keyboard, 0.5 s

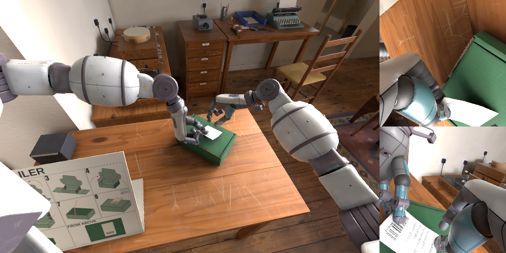R 106 543 514, -39 91 -14, -76 -23 61, 3, tips 21 41 153, 24 75 155, 9 55 93. L 54 534 430, 83 54 13, 33 -68 66, 0, tips 21 -47 154, 25 -64 155, 9 -54 85. Base. Head 29 48. Camera 1437, 0 75 66, 100 0 0

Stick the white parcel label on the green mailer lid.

L> r1 s1
